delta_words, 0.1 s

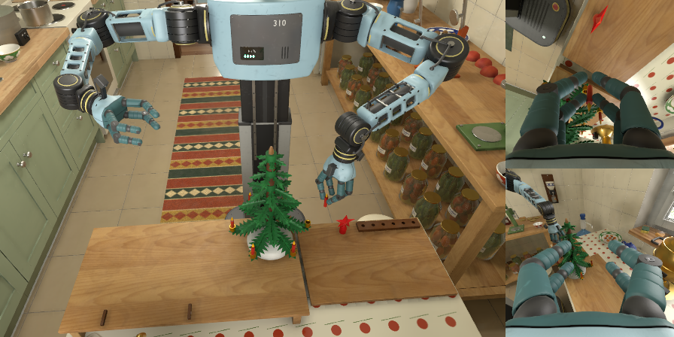R -263 470 669, 88 21 -42, -43 0 -90, 50, tips 19 -33 131, 19 33 131, -19 33 131, -19 -33 131. L 207 728 682, -13 99 -10, 61 0 -79, 5, tips 19 10 131, 19 -11 131, -19 -12 132, -19 11 131. Base. Camera 948, -2 67 74, 100 2 0

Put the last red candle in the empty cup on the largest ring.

R away 1 tipaway 0i500500500m500499499r500500500 L left 14 down 6 near 11 cw 3t500500500i500500500m500504498r500496498 B500500500
